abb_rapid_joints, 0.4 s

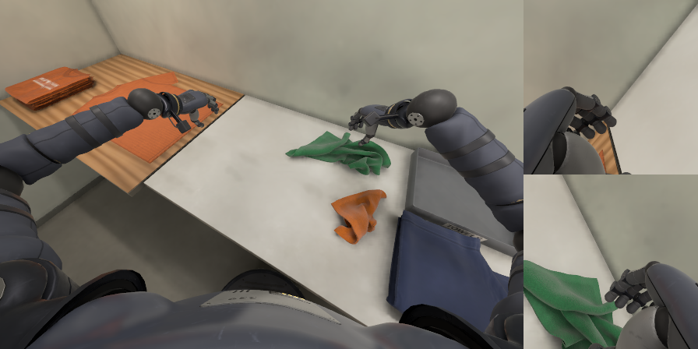R joints 53 55 -44 109 52 -71 27, 590 -262 176, 15 -2 -99, 96 26 14, 51, tips 15 15 124, 21 80 125, 4 81 125, -13 82 121, -28 83 109. L joints 69 62 -72 102 61 -34 8, 637 253 171, 42 -4 -91, -73 58 -36, 55, tips 15 -12 124, 21 -81 125, 4 -82 125, -13 -82 121, -27 -84 110. Torso joints 662. Base. Head 6 54. Camera 122 7 564, 58 6 -81, 10 -100 0
T_ROB_R: MoveAbsJ [53.5,54.9,-43.9,109.5,51.5,-71.5,27.5], vmax, fine, tool0;
T_ROB_R: g_MoveTo 50.5;
T_ROB_R: Set_thumb [15.3,15.3,124.2];
T_ROB_R: Set_index [21.0,80.4,125.3];
T_ROB_R: Set_middle [4.2,81.3,125.2];
T_ROB_R: Set_ring [-12.6,81.7,121.4];
T_ROB_R: Set_little [-27.7,83.2,109.3];
T_ROB_L: MoveAbsJ [69.4,62.5,-72.2,102.1,61.4,-33.7,8.0], vmax, fine, tool0;
T_ROB_L: g_MoveTo 54.7;
T_ROB_L: Set_thumb [14.8,-11.8,124.4];
T_ROB_L: Set_index [21.1,-81.5,125.3];
T_ROB_L: Set_middle [3.9,-81.5,125.3];
T_ROB_L: Set_ring [-12.7,-82.1,121.4];
T_ROB_L: Set_little [-27.5,-84.5,109.6];
Set_torso [662.3];
Set_base [0.0,0.0,0.0];
Set_head [5.7,54.3];

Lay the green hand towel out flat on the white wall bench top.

T_ROB_R: MoveAbsJ [57.0,43.7,-47.1,92.1,47.2,-70.1,24.6], vmax, fine, tool0;
T_ROB_R: g_MoveTo 46.3;
T_ROB_R: Set_thumb [15.3,17.7,124.3];
T_ROB_R: Set_index [21.0,77.1,125.3];
T_ROB_R: Set_middle [4.1,78.2,125.2];
T_ROB_R: Set_ring [-12.6,78.7,121.4];
T_ROB_R: Set_little [-27.8,80.5,109.3];
T_ROB_L: MoveAbsJ [69.4,62.4,-72.2,102.1,61.5,-33.7,7.9], vmax, fine, tool0;
T_ROB_L: g_MoveTo 55.0;
T_ROB_L: Set_thumb [14.8,-11.6,124.4];
T_ROB_L: Set_index [21.1,-81.6,125.3];
T_ROB_L: Set_middle [4.0,-81.7,125.3];
T_ROB_L: Set_ring [-12.7,-82.3,121.4];
T_ROB_L: Set_little [-27.4,-84.4,109.6];
